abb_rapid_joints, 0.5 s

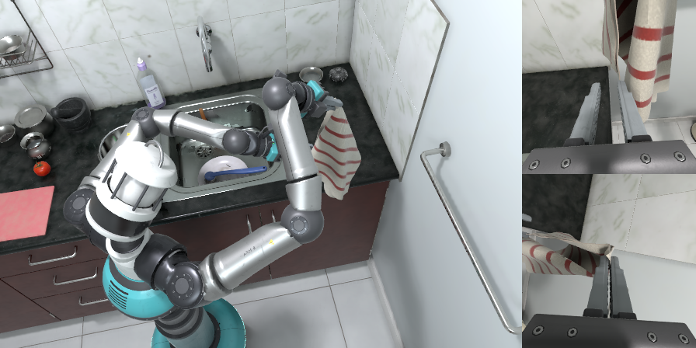R joints 120 39 -75 81 -114 99 -28, 546 -239 601, 72 -22 -66, 56 -38 74, 2. L joints 98 15 -93 94 -131 41 58, 529 -175 393, 63 -63 -45, -71 -71 0, 24. Torso joints 179. Camera -148 -586 1394, 43 39 -81, 57 -81 -9
T_ROB_R: MoveAbsJ [119.8,38.6,-75.5,80.6,-114.1,99.1,-27.7], vmax, fine, tool0;
T_ROB_R: g_MoveTo 2.4;
T_ROB_L: MoveAbsJ [98.2,15.0,-93.3,94.2,-131.3,41.0,58.0], vmax, fine, tool0;
T_ROB_L: g_MoveTo 24.1;
Set_torso [179.0];

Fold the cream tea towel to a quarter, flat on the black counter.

T_ROB_R: MoveAbsJ [119.8,38.7,-75.5,80.5,-114.1,99.2,-27.8], vmax, fine, tool0;
T_ROB_R: g_MoveTo 0.5;
T_ROB_L: MoveAbsJ [98.0,14.2,-93.0,94.6,-132.1,42.0,59.0], vmax, fine, tool0;
